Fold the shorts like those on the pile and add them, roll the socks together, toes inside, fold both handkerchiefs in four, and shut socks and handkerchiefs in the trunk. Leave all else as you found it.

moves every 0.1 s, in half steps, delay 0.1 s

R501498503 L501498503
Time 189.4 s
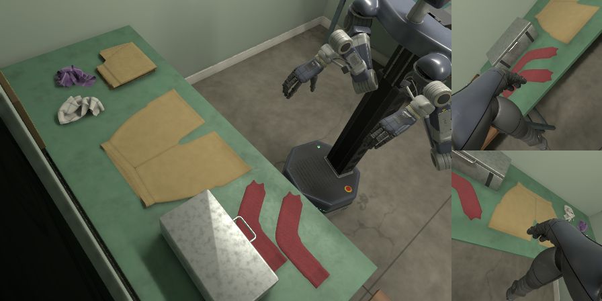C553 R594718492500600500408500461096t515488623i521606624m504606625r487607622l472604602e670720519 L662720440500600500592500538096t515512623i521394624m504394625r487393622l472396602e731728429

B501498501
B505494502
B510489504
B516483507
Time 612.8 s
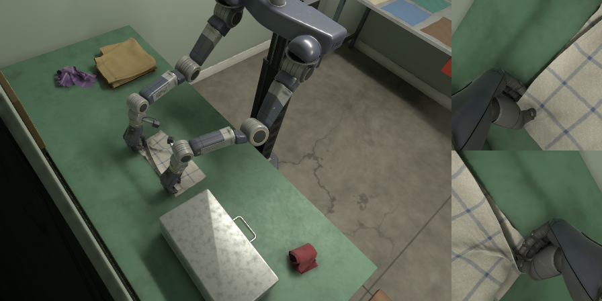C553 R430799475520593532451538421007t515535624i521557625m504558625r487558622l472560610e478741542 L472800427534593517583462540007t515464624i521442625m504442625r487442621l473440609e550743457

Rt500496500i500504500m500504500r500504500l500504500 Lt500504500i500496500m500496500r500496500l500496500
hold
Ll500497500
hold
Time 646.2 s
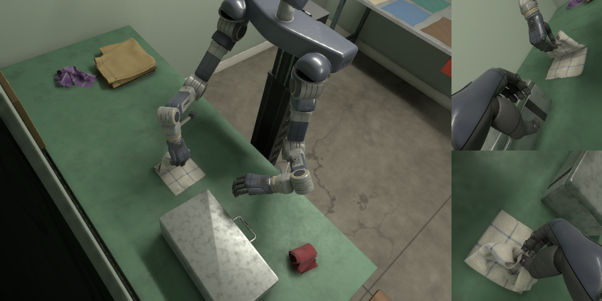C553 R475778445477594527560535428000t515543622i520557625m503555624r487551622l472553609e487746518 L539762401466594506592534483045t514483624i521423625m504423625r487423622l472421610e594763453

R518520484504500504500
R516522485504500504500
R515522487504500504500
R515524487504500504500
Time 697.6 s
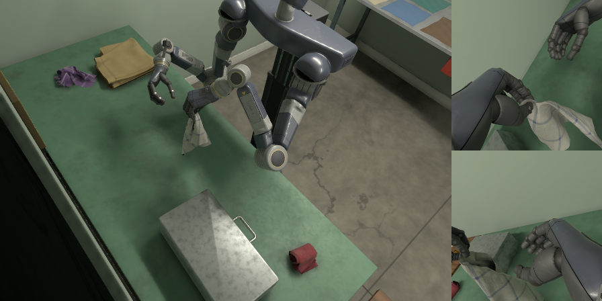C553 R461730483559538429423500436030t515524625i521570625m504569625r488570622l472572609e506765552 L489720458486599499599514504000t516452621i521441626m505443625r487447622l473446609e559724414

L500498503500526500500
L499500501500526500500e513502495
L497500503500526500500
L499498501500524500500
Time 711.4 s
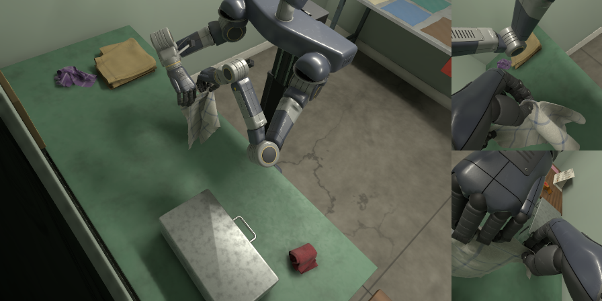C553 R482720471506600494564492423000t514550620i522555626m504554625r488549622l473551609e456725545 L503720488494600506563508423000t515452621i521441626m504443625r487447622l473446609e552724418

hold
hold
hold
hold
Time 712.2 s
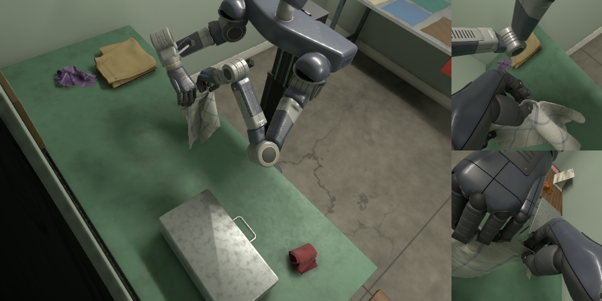C553 R482720471506600494564492423000t514550620i522555626m504554625r488549622l473551609e456725545 L503720488494600506563508423000t515452621i521441626m504443625r487447622l473446609e552724418

hold
hold
hold
hold
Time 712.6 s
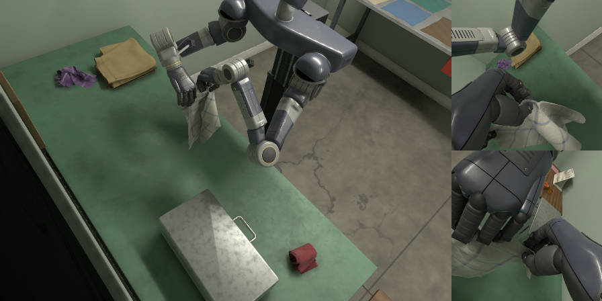C553 R482720471506600494564492423000t514550620i522555626m504554625r488549622l473551609e456725545 L503720488494600506563508423000t515452621i521441626m504443625r487447622l473446609e552724418

R507502495501496493500 L506490503
R514504494504492484500 L507480504501500499500
R518504492503490481500 L506476503
R518504492503490481500t504517491 L503476503
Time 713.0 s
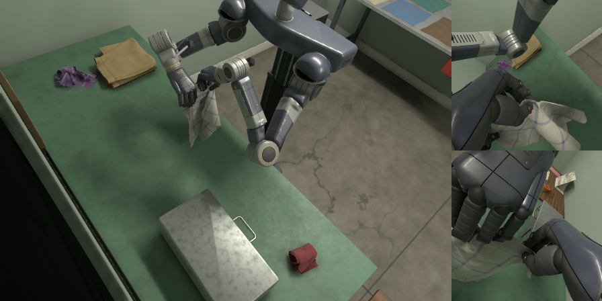C553 R484720470512599496565489425000t514550620i522555626m504554625r488549622l473551609e457726544 L504718488495600506563508423000t515452621i521441626m504443625r487447622l473446609e551723418

R520502494506488481500 L503476503
R521500495505486483500 L503476503
R521500495505486483500e498494490 L503476500
R522500496505486483500e493486496 L503476500
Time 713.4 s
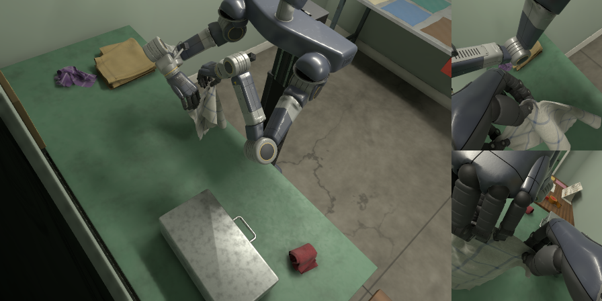C553 R488721469525597501570482431000t514550620i522555625m503554625r488549622l473551609e459728540 L504713489495600507563508423000t515452621i521441626m504443625r487447622l473446609e548719418

R520500499505486486500e497492492 L501476501
R520500499505488486500e505502486 L501476501
R514500499504492490500e505502488
hold
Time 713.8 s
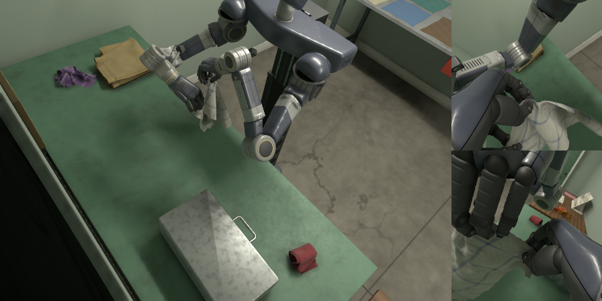C553 R492721469536593508574476437000t514550620i522554625m503554625r488549622l473551609e458727539 L504708488495600507563508423000t515452621i521441626m504443625r487447622l473446609e546715417

L503498503
hold
hold
hold
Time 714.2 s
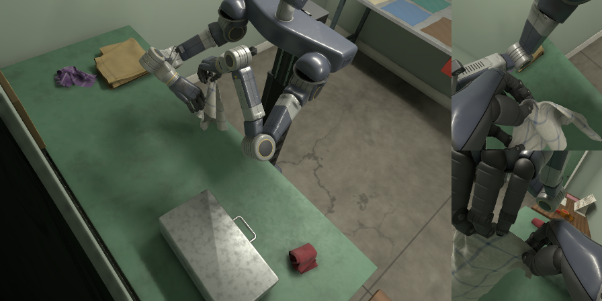C553 R493721469537592509575476438000t514550620i522554625m503554625r488549622l473551609e459727538 L504707489495600507563508423000t515452621i521441626m504443625r487447622l473446609e546714417

hold
hold
hold
hold
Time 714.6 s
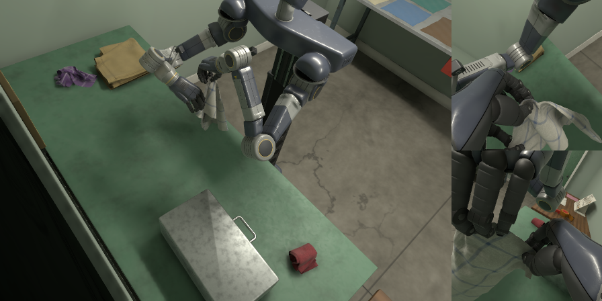C553 R493721469537592509575476438000t514550620i522554625m503554625r488549622l473551609e459727538 L504707488495600507563508423000t515452621i521441626m504443625r487447622l473446609e546714417

hold
hold
hold
hold
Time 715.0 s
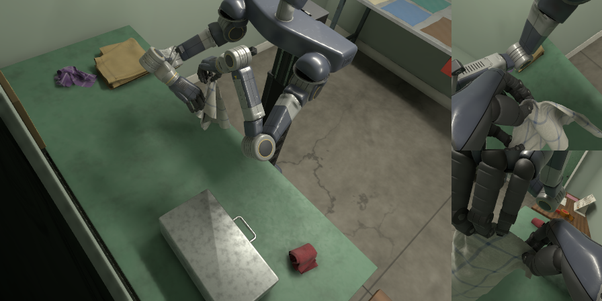C553 R493721469537592509575476438000t514550620i522554625m503554625r488549622l473551609e459727538 L504707489495600507563508423000t515452621i521441626m504443625r487447622l473446609e546714417

hold
hold
hold
hold
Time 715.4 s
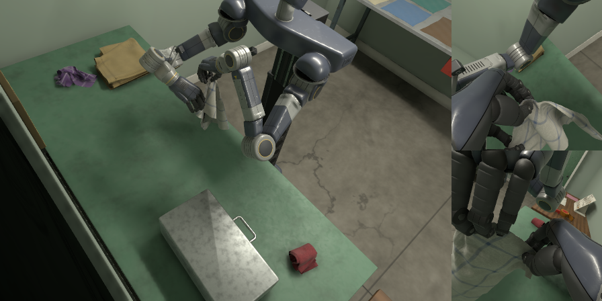C553 R493721469537592509575476438000t514550620i522554625m503554625r488549622l473551609e459727538 L504707489495600507563508423000t515452621i521441626m504443625r487447622l473446609e546714417

hold
hold
hold
hold
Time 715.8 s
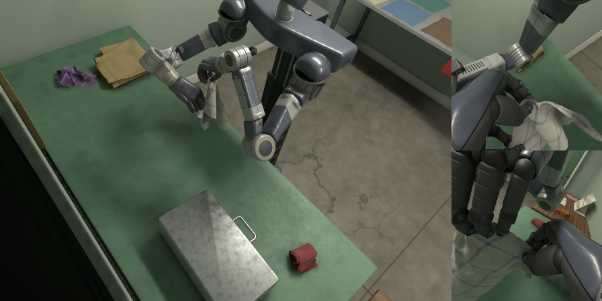C553 R493721469537592509575476438000t514550620i522554625m503554625r488549622l473551609e459727538 L504707489495600507563508423000t515452621i521441626m504443625r487447622l473446609e546714417

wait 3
Rt505516492
Rt503508496i499490496m501496498r499503500l499503500
Rt502494502i499499499m501501500r500507500l499507500
Rt501486504i499503500m500504501r500506499l500506500
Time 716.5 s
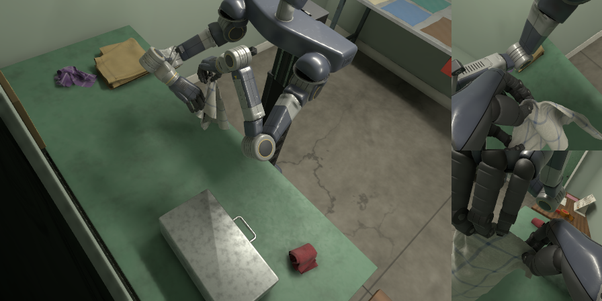C553 R493721469537592509575476438000t514550620i522554625m504554625r488550622l473551609e459727538 L504707489495600507563508423000t515452621i521441626m504443625r487447622l473446609e546714417

Rt501485505i499503500r500507500l500506500
Rt501487503i499502499m500503500r500504500l500504500
R501498501t500492501i500505500m500505500r500506500l500507500
Rt500496500m500504500
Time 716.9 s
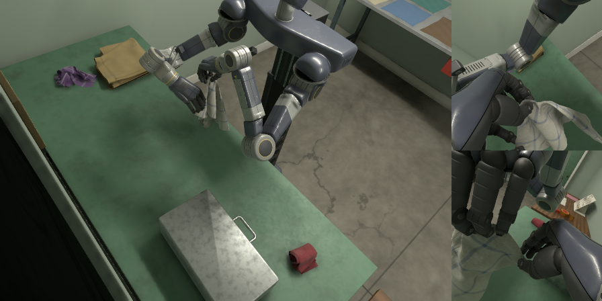C553 R493721468537592509575476438008t515535625i521558625m504558626r488558622l472559609e459727538 L504707489495600507563508423000t515452621i521441626m504443625r487447622l473446609e546714417

Rt500499500
hold
Rt500497500i500504500m500504500r500504500l500504500
hold
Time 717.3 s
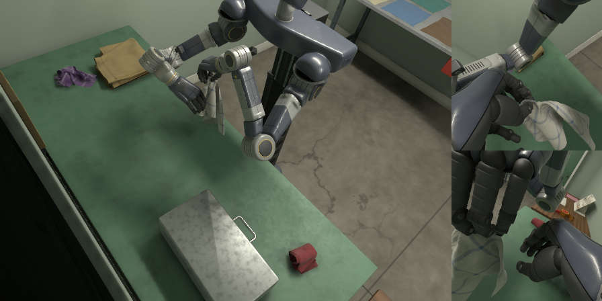C553 R493721468537592509575476438015t515531625i521562625m504562626r488562621l472565609e459727538 L504707489495600507563508423000t515452621i521441626m504443625r487447622l473446609e546714417

hold
hold
hold
hold
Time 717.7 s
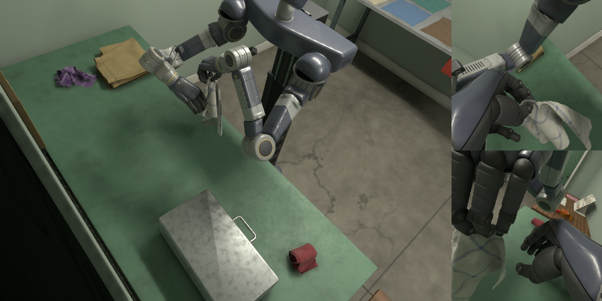C553 R493721468537592509575476438022t515529625i521566625m504566626r488565621l472568609e459727538 L504707489495600507563508423000t515452621i521441626m504443625r487447622l473446609e546714417

hold
R485476489t500499500i500501500m500501500r500502500l500501500
R468454479t500498500i500502500m500502500l500502500
R462458479501504499500
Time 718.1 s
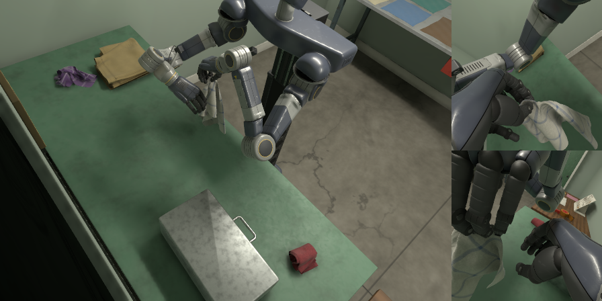C553 R492719468537592509575476438023t515528625i521566625m504566626r488566621l472568609e458725537 L504707489495600507563508423000t515452621i521441626m504443625r487447622l473446609e546714417

R467476486501510496500
R471488493504518493500
R473494497505524491500
R473498500505528488500
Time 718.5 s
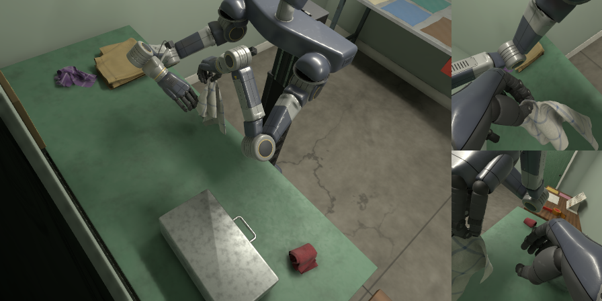C553 R484713464541591508569474433026t515527625i521568625m504568626r488567621l472570609e456719535 L504707488495600507563508423000t515452621i521441626m504443625r487447622l473446609e546714417

R473500500505528488500
R473500500507528490500e497508527
R475500501507528490500
R478500507505528488500
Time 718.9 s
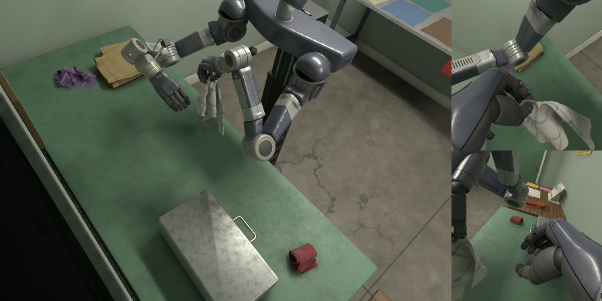C553 R478712463550587502551473419026t515527625i521568625m504568626r488567621l472570609e456722540 L504707489495600507563508423000t515452621i521441626m504443625r487447622l473446609e546714417

R478498509505528488500
R478498512507526490500
R479500514507526490500
R481500515505528488500 L503500500
